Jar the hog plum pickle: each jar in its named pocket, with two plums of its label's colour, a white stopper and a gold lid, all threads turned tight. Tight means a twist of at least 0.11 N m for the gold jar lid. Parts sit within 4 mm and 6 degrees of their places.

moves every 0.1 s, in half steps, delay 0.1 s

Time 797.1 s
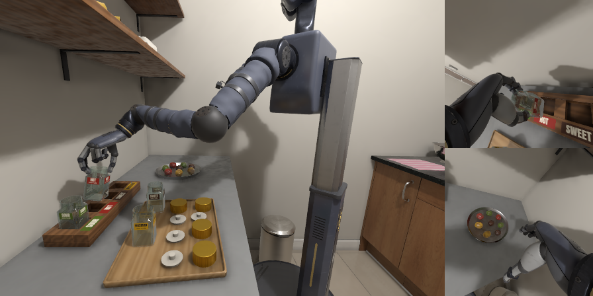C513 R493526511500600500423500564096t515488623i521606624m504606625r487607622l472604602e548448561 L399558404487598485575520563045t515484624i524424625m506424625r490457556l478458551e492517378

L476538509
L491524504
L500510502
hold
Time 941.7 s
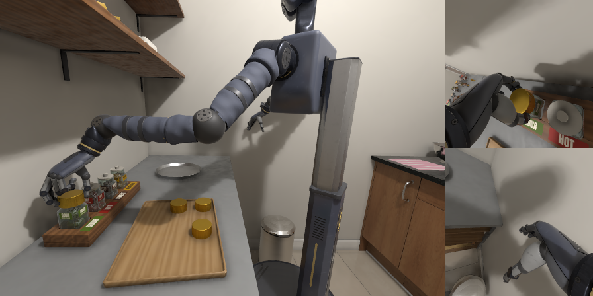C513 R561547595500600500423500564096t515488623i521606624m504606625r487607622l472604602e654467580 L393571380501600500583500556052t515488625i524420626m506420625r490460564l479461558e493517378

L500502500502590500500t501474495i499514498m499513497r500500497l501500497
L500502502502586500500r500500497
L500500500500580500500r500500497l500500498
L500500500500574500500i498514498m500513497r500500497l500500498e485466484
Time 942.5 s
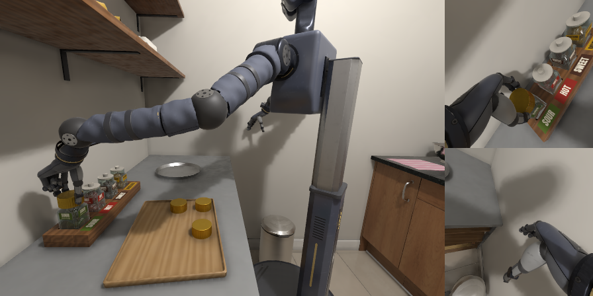C513 R561547595500600500423500564096t515488623i521606624m504606625r487607622l472604602e654467580 L393571381500600500585500448052t515487625i524420625m506421625r490459558l479460552e489507372

L500500502500536500500
Lt501475495r499499499l500499499
hold
hold
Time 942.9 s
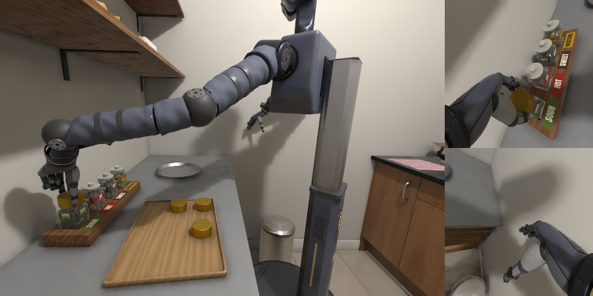C513 R560547595500600500423500564096t515488623i521606624m504606625r487607622l472604602e654467580 L393571381500600500576500435052t515487624i524420625m506421625r490459557l478459551e485506375

L500500500500504500500t500482498i499510499m500509498
Lt500495500i500503500m500503500
Lt500501500i500499500m500499500
L500500498500494500500t500502500i500497500m500498500
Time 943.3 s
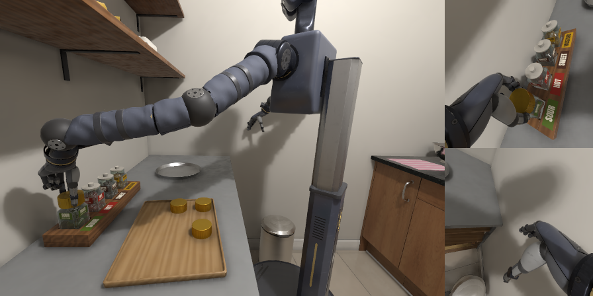C513 R560547595500600500423500564096t515488623i521606624m504606625r487607622l472604602e654467580 L393571381500600500575500434054t515489625i524420625m506420626r490458557l478459551e484506376

L500500498500472500500t500503500i500496500m500496500
L500500498500450500500t500504500i500495500m500495500r500500501l500501501
L502500500500434500500t500504500i500496500m500494500r501502503l501502503e548516467
L502498502500426500500t500502500m500496500r500501506l501502505e545538491
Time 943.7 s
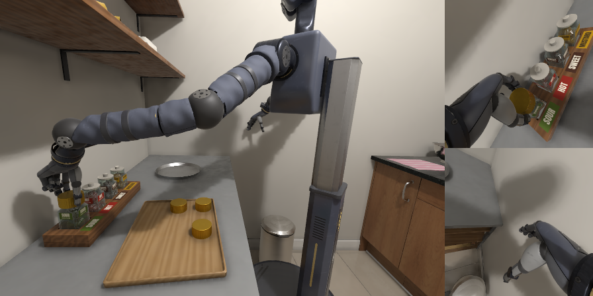C513 R560547595500600500423500564096t515488623i521606624m504606625r487607622l472604602e654467580 L393571380501600500592499461063t515493625i524414625m506415625r490459558l478460552e492508370

L500498502500420502500e536552514
L498500500500418502500r500500503
L498500500500424500500r500500502l500500502
L498500500500432500500r500500502
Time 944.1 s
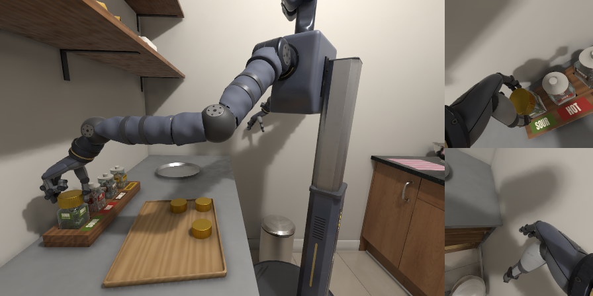C513 R560547595500600500423500564096t515488623i521606624m504606625r487607622l472604602e654467580 L393571381500600500599500517065t515494625i524414625m506413625r490460563l479461557e497517374

L498500498500454500500r500500502l500500502
Lr500500502
L502500500r500500502l500500502
hold
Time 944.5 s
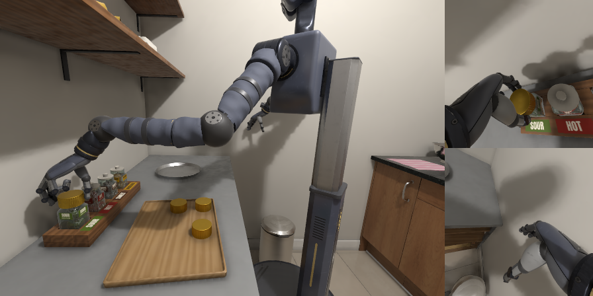C513 R560547595500600500423500564096t515488623i521606624m504606625r487607622l472604602e654467580 L393571380500600500593500537065t515494625i524414625m506413625r490460565l478461559e496520377

Lt500499500i500502500m500502500
Lt500496500i500505500m500505500
L500500500500504500500
L500500500500502500500t500496500i500505500m500505500
Lt500496500i500505500m500505500
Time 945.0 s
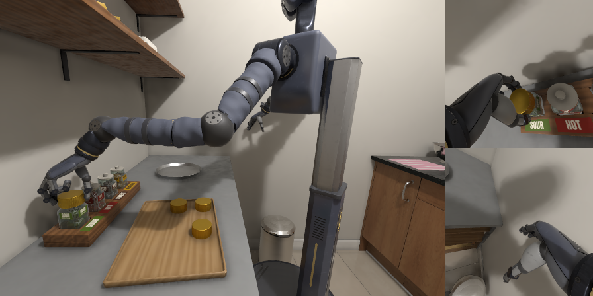C513 R560547595500600500423500564096t515488623i521606624m504606625r487607622l472604602e654467580 L393571381500600500594500535058t515491625i524418625m506417625r490460566l478461560e496519377

L500500500500518500500t500501500i500505500m500505500
L500500500500548500500i500500499m501505500
L500500500500566500500t500490500i500504500m500504499r500500499l501500499
L500502498500570500500t501474497i499510499m500509498r500500497l501500497
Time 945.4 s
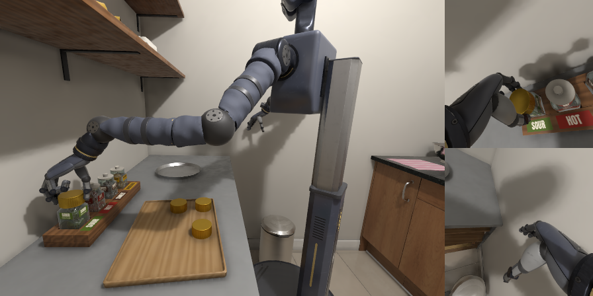C513 R560547595500600500423500564096t515488623i521606624m504606625r487607622l472604602e654467580 L393571381500600500599500514056t515492625i524421625m506422626r490460566l478461560e496516373

L500500500500556500500t502462492i499517498m500514496
L500500500500536500500t502464491i498518497m500516495r500500497
L500500502500526500500t502463490i498521496m500519494r500500497l501500497
L500498502500522500500
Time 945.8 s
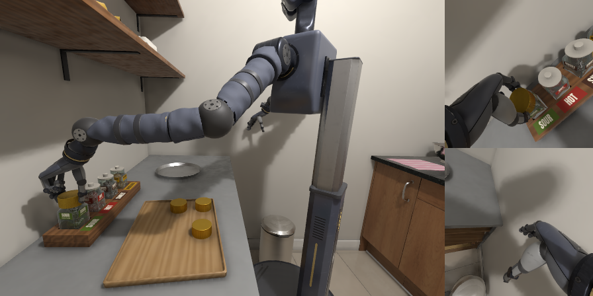C513 R560547595500600500423500564096t515488623i521606624m504606625r487607622l472604602e654467580 L393571380500600500598500478051t516487625i524421625m506422625r490460563l479461557e494512371

L500498502500522500500r500500497
L500500502502522500500r500500497l500500498
L502500500500522500500
L502498502500522500500
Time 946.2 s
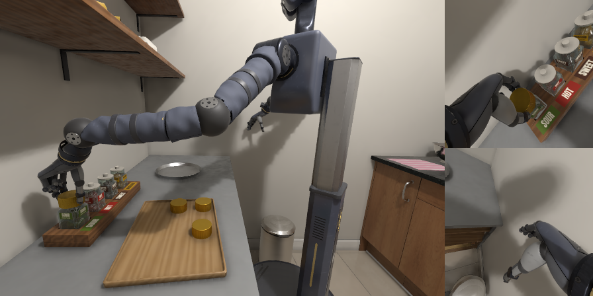C513 R560547595500600500423500564096t515488623i521606624m504606625r487607622l472604602e654467580 L393571381500600500593500463051t517487625i524421625m506422625r490460559l479461554e492511372

L500500502500518500500t500464491r500499498l500499498
L500500502500512500500
L502498500500508500500
L502500500500508500500t499463490r499499499l500499499
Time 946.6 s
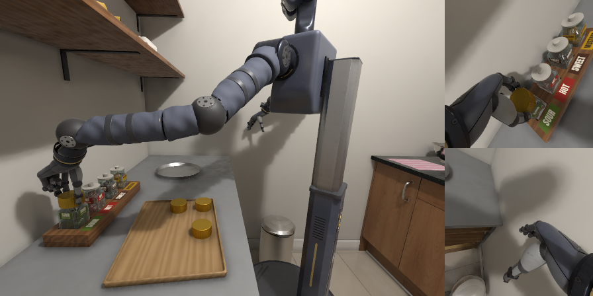C513 R560547595500600500423500564096t515488623i521606624m504606625r487607622l472604602e654467580 L393571381500600500588500453051t517488625i523421625m506423625r491459557l479460552e491511373

L502500502500508500500
L502500502500508500500
L502500500500512500500t498463490r500498499l500499500
L502500500500518500500
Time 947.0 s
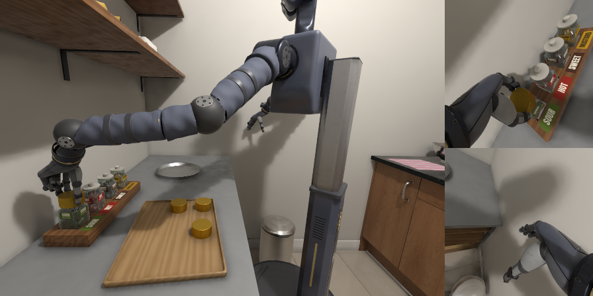C513 R560547595500600500423500564096t515488623i521606624m504606625r487607622l472604602e654467580 L393571381500600500585500448051t517487625i523421625m506423625r490459556l478459551e489510374

L502500502500518500500
L502500502500514500500
L502500500500496500500t494463490i500521496m501516495
hold
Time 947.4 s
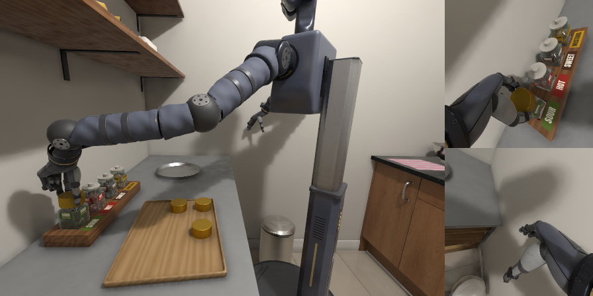C513 R560547595500600500423500564096t515488623i521606624m504606625r487607622l472604602e654467580 L393571380500600500581500441050t520488625i523421625m505423625r490457556l478458551e488510375

hold
Lt493463490
hold
Lt496477496i499512498m501510497
Lt499496500i500502500m500502500
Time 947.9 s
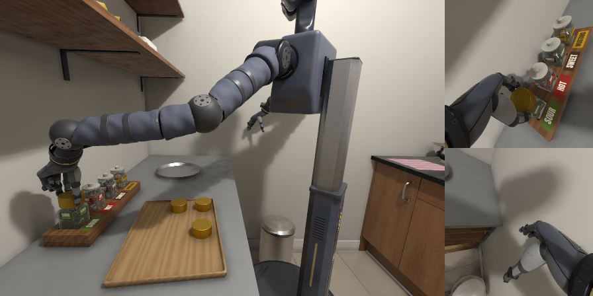C513 R560547595500600500423500564096t515488623i521606624m504606625r487607622l472604602e654467580 L393571380500600500583500445052t519488625i523420625m506422625r490457556l478458551e488510375

Lt500501500i500499500m500499500
Lt500502500i500498500m500498500
Lt500503500i500497500m500497500
L500498500t499506500i500494500m500494500r500501501l500501501
L500486500t498511500i500487500m501486500r500501502l500500503
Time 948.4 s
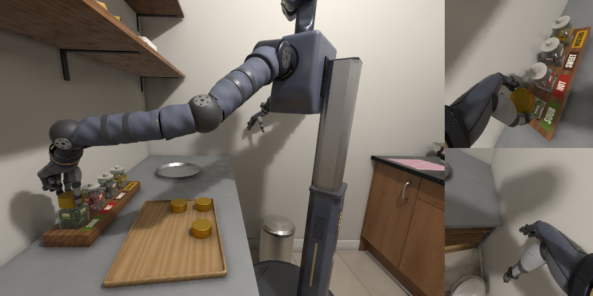C513 R560547595500600500423500564096t515488623i521606624m504606625r487607622l472604602e654467580 L393571381500600500583500444059t519492625i524417626m505419625r490457556l478459551e488510375

L502460500t497508500i500491500m501488500r500502506l500501503
L516446499500502500500t497504500m501493500r500501504l501502506
L549448500500506500500t498499500r500503504
L581464503500510500500i500501500r500502503l500500503
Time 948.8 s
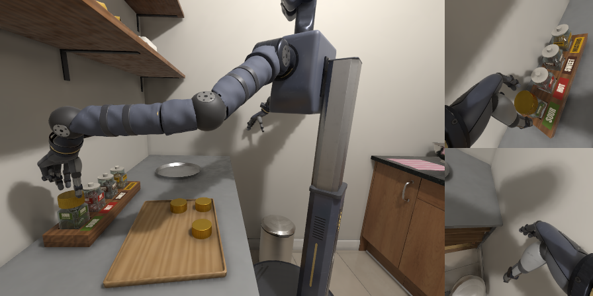C513 R560547595500600500423500564096t515488623i521606624m504606625r487607622l472604602e654467580 L397562381500600500582500442077t516499625i524408626m506408625r490459561l478461557e494508368

L598484503500512500500r500501503l500500502
L602500502500512498500r500500502
L602510502500512498500r500500502
L602516502500512500500r500500502l501500501
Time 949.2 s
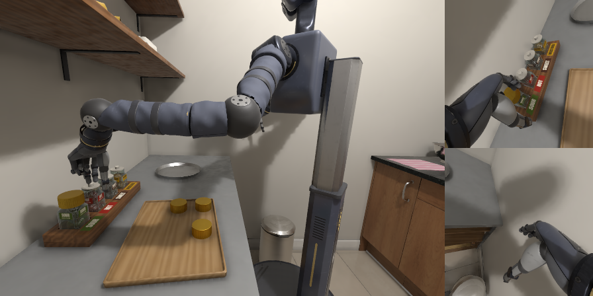C513 R561547595500600500423500564096t515488623i521606624m504606625r487607622l472604602e654467580 L419560381500600499576500435075t515498625i524408626m506408625r490461564l478461559e514512359

L602520502500512498500r500499501
L602522502502512498500r500499501
L600524501502512498500
L600528501500512498500
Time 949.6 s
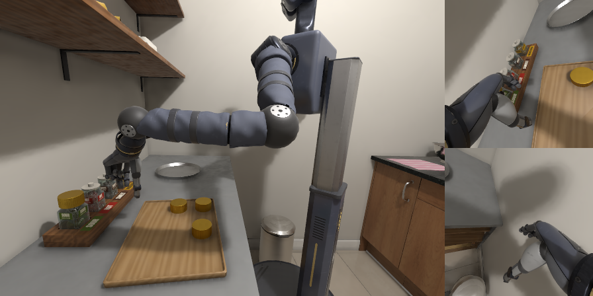C513 R560547595500600500423500564096t515488623i521606624m504606625r487607622l472604602e654467580 L441565382500600500570500429075t515498625i524408626m506408625r490460566l479461559e534516357

L598530503500512500500
L598532503500510500500
L597532505500510498500
L596534502500512498500
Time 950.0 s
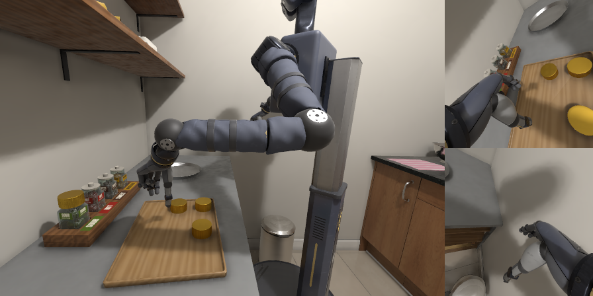C513 R560547595500600500423500564096t515488623i521606624m504606625r487607622l472604602e654467580 L462572382500600500564500423075t515498625i524408626m506408625r490460566l479461559e553517359

L592538502500512498500
L585542502500510500500e572512538
L573540504500506500500e562522546
L557538502e546510533
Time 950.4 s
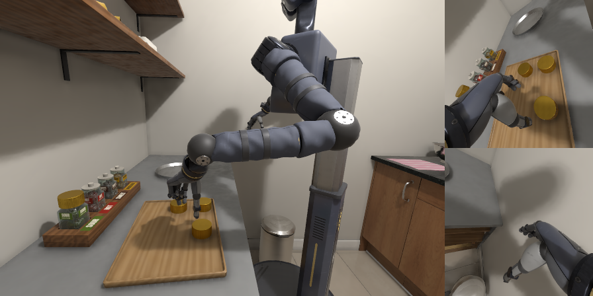C513 R561547595500600500423500564096t515488623i521606624m504606625r487607622l472604602e654467580 L480580383499600500559500419075t515498625i524408626m506408625r490460566l479461559e569518367

L538536502e527494510
L522530501
L511516498
hold
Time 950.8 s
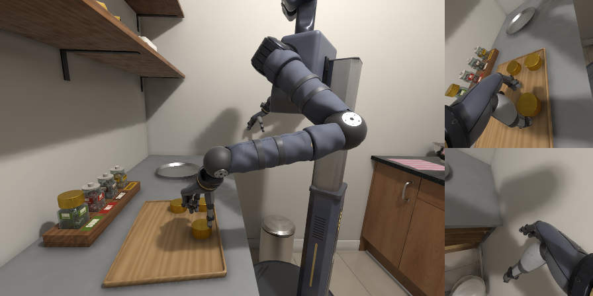C513 R560547595500600500423500564096t515488623i521606624m504606625r487607622l472604602e654467580 L486586383500600500558500419075t515498625i524408626m506408625r490460566l479461559e573518369

hold
hold
hold
L498506500
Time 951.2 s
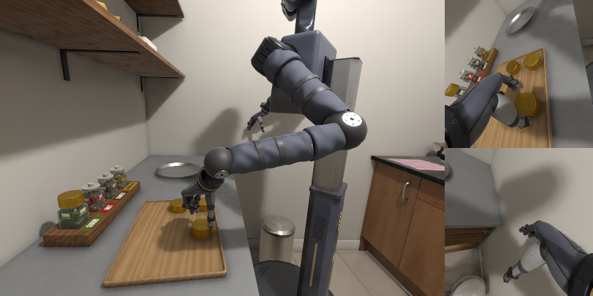C513 R561547595500600500423500564096t515488623i521606624m504606625r487607622l472604602e654467580 L486586383500600500558500419075t515498625i524408626m506408625r490460566l479461559e573518368

L496512499
L496510499
hold
hold
